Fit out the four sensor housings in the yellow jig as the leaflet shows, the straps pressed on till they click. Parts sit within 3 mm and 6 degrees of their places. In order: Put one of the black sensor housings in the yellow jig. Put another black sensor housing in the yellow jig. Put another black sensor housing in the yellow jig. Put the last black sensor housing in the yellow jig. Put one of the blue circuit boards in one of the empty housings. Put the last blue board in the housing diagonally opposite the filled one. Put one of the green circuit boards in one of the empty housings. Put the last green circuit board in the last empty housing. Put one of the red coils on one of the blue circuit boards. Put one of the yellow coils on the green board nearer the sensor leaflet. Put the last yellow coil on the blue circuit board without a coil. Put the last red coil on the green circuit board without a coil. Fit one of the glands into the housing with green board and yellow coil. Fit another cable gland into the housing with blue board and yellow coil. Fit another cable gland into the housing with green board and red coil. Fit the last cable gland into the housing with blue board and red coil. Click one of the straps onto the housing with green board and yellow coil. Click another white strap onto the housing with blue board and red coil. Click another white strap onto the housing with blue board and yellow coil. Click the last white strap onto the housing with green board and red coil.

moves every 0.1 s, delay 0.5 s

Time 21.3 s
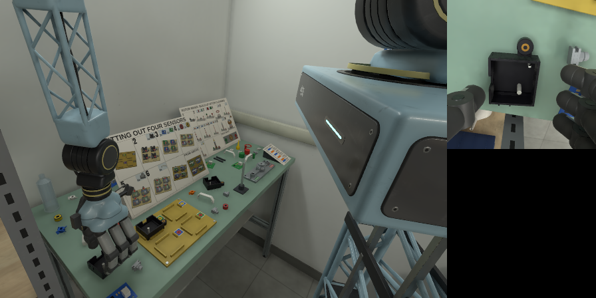C526 R433630352498600493589499455077t500448676i530549678m500549678r470549678e445446345

R500517501
R500510500500500500500
hold
hold
hold
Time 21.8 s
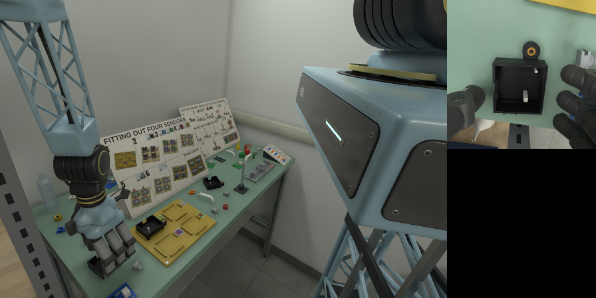C526 R431634353501600499588499453077t500448676i530549678m500549678r470549678e443450335

Rt500502500i500498500m500498500r500498500
Rt500505500i500495500m500495500r500495500
hold
Rt500505500i500495500m500495500r500495500
Rt500505500i500495500m500495500r500495500
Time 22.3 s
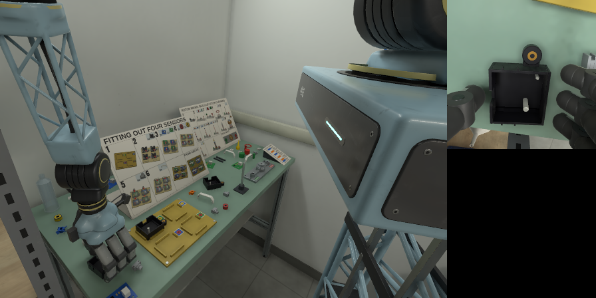C526 R431638353501600499588499453077t500449676i530549678m500549678r470549678e442455335

Rt500505500i500495500m500495500r500495500
Rt500505500i500495500m500495500r500495500
Rt500505500i500495500m500495500r500495500
Rt500505500i500495500m500495500r500496500
Rt500499500i500495500m500495500r500495500
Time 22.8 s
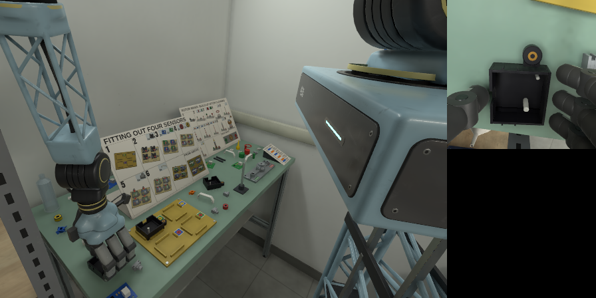C526 R431638353501600499588499453067t500453676i530544678m500544678r470544678e442455335

Rt500507499i500497499m500497499r500498500
Rt500515497i500494499m500494499r500495499
R500498500t500522495i500492498m500492498r500492498
R502485500i500491498m500491498
R505473499t500520495i500489498m500489498r500489498
R512474498
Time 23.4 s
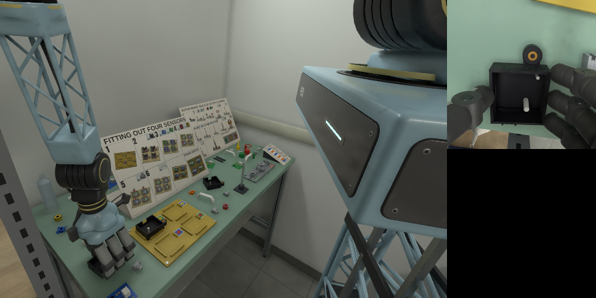C526 R431638353501600499588499453056t500458676i530537678m500537678r470537678e442455335

R518482498e506479517
R520487498e505484513
R520488498500501499500e504487495
R526488500e503491475
R536489507500502499500
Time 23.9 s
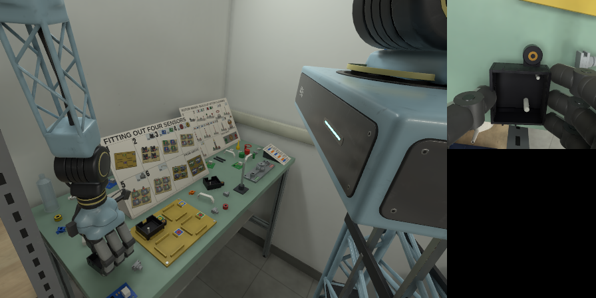C526 R432632353501600499588499453053t500460675i530537678m500537678r470537678e443449335

R543491518500504500500
R544494528500505500500
R543499534500506500500
R541508535500506500500
R536517532500505499500
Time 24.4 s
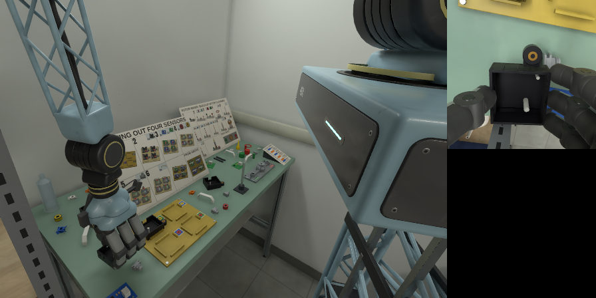C526 R442624352501600499588499452053t500460675i530537678m500537678r470536678e446440334

R524524520501503499500
R512525510
R504516503
R500505500500500500500
R500500500
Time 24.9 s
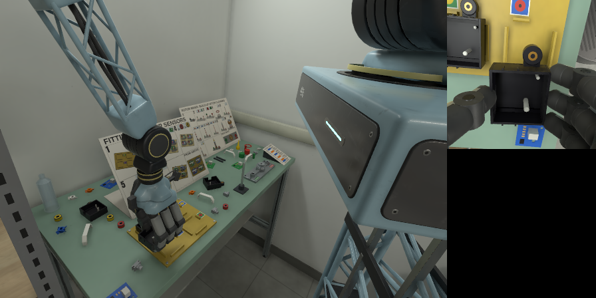C526 R465623365500600499583499444053t500460675i530537678m500537678r470536678e444447325

hold
hold
hold
R499501499500501500500
R498502499
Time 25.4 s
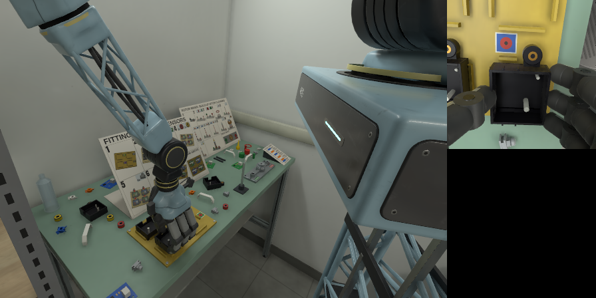C526 R471632370501600499581499442053t500460675i530537678m500537678r470536678e441460327

R499504499
R500506500
R500508500
R500508500
hold
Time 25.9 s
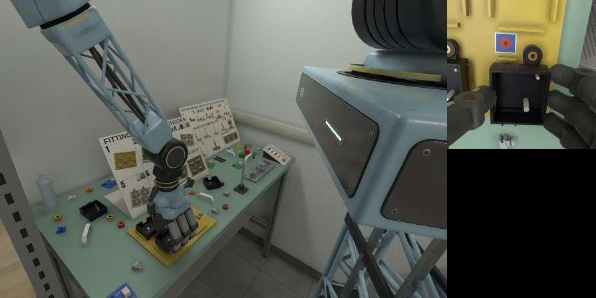C526 R471632370501600499581499442053t500460675i530537678m500537678r470536678e441460327

hold
hold
Rt500510498i500494499m500495499r500495499
Rt500499500i500499500m500499500r500499500
Ri500501500m500501500r500501500
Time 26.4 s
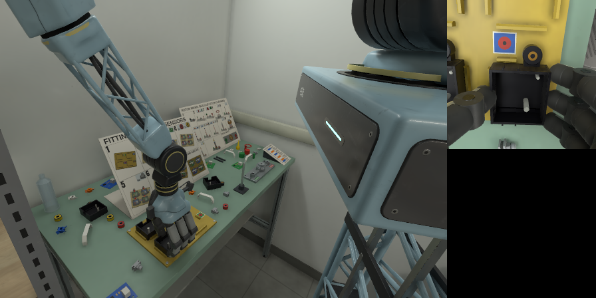C526 R471635370501600499581499441053t500460675i530537678m500537678r470536678e440463327

hold
Rt500501500i500501500m500501500r500501500
Rt500499500i500502500m500501500r500501500
Rt500496500i500506500m500506500r500506500
Rt500494500i500507500m500507500r500507500
Rt500494500i500505500m500505500r500505500
Rt500498500i500502500
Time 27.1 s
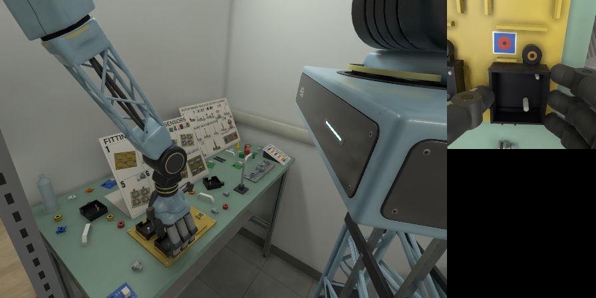C526 R471636370501600499581499441057t500458676i530538678m500538678r470538678e440463327

hold
hold
R499486500t500497500i500504500m500504500r500504500
R495473500500501499500t500496500i500505500m500505500r500505500
R476472499500504499500t500496500
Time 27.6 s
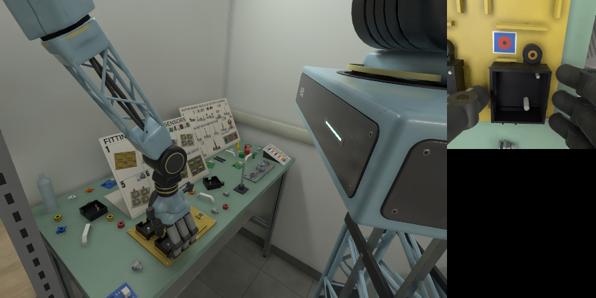C526 R471635370501600499581499441067t500453676i530544678m500544678r470544678e440463327

R459481498500506500500
R455491499500505500500
R464497499500504500500m500501500r500501500e507481541
R471499499500504500500e506487540
R473499499500504500500e507490539
R473500499500504500500e505495529
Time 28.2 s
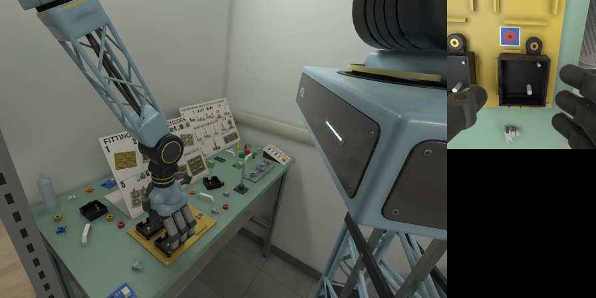C526 R467627370502600499579498439075t500450676i530548678m500548678r470548678e442452330

R474500500500504501500
R476500500500503501500
R478500498499503500500
R478500498500504500500
R478499499500504500500
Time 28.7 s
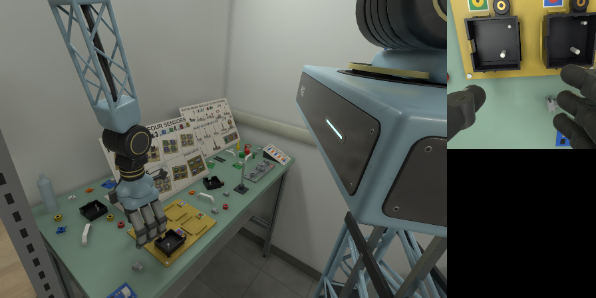C526 R448625370502600500574498433077t500449676i530549678m500549678r470549678e447442350

R473500502500505501500
R461500504500510501500
R451501507500516501500
R448501514501524500500e495538457
R450501523501531500500e496550455
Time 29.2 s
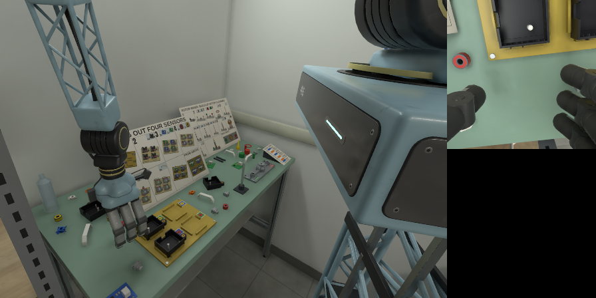C526 R436625370502600499569498428077t500449676i530549678m500549678r470549678e445444341

R457500529500536501500e497546473
R495499500501501501500
hold
hold
R500500499500500500500
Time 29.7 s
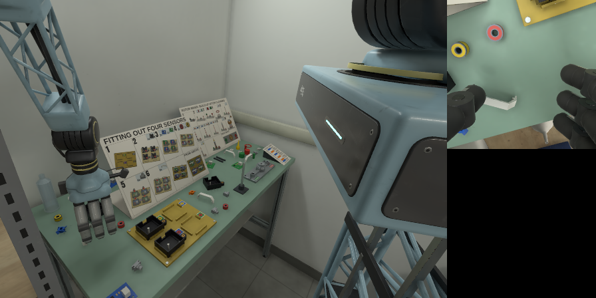C526 R415625374502600499550498413077t500449676i530549678m500549678r470549678e442456322

hold
Re500498504
Re500496508
Re500495511
Re500496510
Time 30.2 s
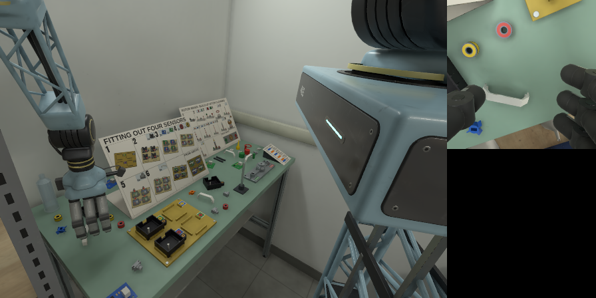C526 R414624375502600499548498412077t500449676i530549678m500549678r470549678e442457322

hold
R500500500
hold
hold
hold
R499500500
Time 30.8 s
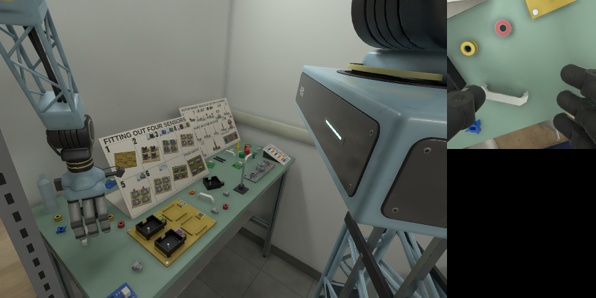C526 R414625375502600499548498412077t500449676i530549678m500549678r470549678e442455325

R498500499500500501500
R496500499500501503500
R494500500499502504500e500498506
R492500500499502504500e500498506
R491500500500502505500e500497509
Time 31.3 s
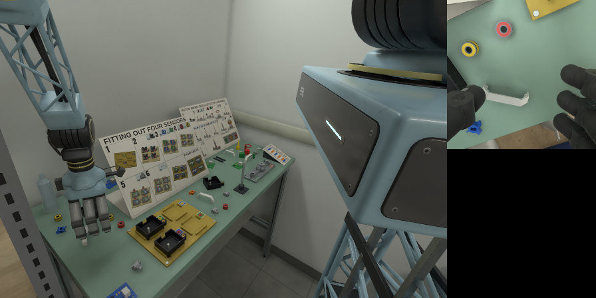C526 R414625375502600499548498412077t500449676i530549678m500549678r470549678e442455326

R489499501500503506500e501494512
R489499501500503506500
R488499502501504506500
R488498503501505506500e501494515
R489497504501505507500e502492516
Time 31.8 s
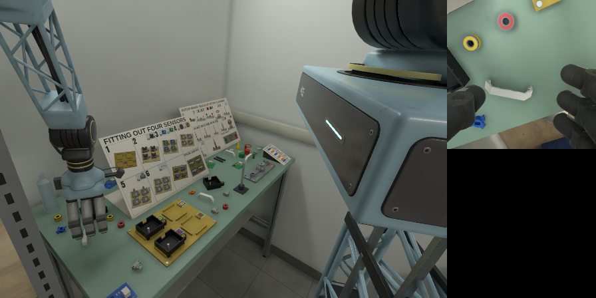C526 R412625375497600498546500411077t500449676i530549678m500549678r470549678e442454328

R490496505501505507500e502492518
R491496507502506506500e502493519
R493495507502507504500e503491519
R496495508503507503500e503493519
R498495509503508503500e504491518
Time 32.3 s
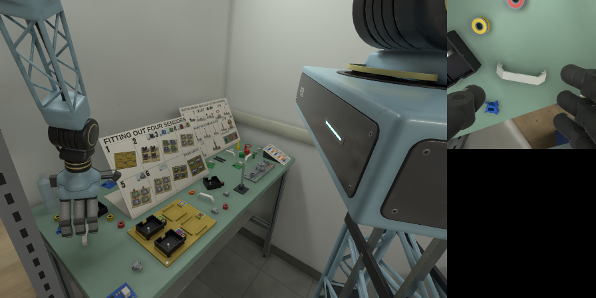C526 R405624376486599500540506408077t500449676i530549678m500549678r470549678e443451334

R500495508502508502500e504492518
R502495508502508500500e504493518
R504495506501507499500e505492520
R506496506501507498500e505493521
R508497505500507497500
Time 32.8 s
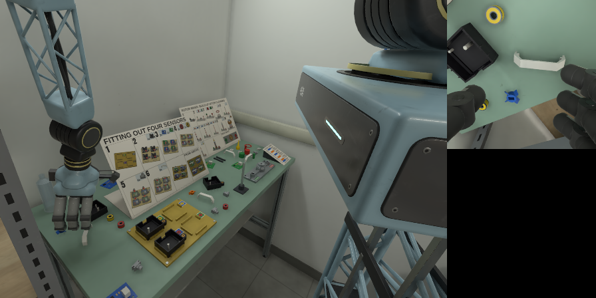C526 R401622379478597506528513405077t500449676i530549678m500549678r470549678e444447343

R509498503500507495500
R510498502499506495500
R510497500498506495500e506497522
R511497498497506495500e506497520
R510497495496505495500e506497520
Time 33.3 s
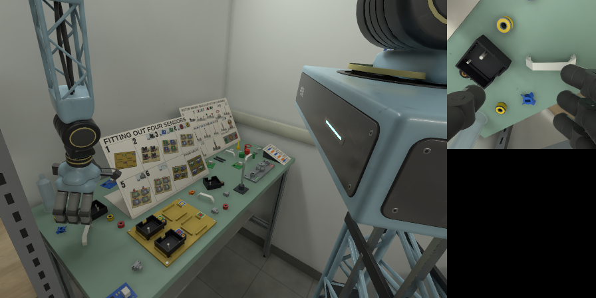C526 R402620384479597513514516402077t500449676i530549678m500549678r470549678e447443353

R509497494495504495500e506497519
R508496493495503495500e506497518
R507496492495503495500e506498516
R506496493496503496500e505498514
R505497492496502497500e504499512
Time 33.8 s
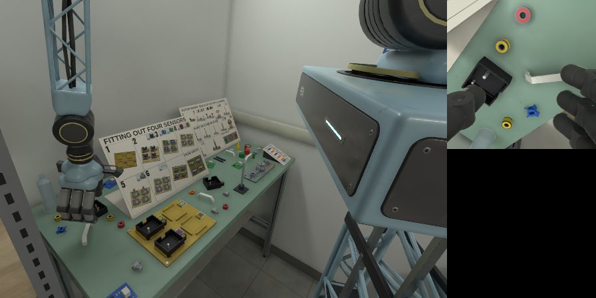C526 R408619384488599513504513401077t500449676i530549678m500549678r470549678e450441363

R505497493496501497500e504498510
R504498494496501498500e503500508
R502498496497501499500e502500506
R501499498e502499505
hold
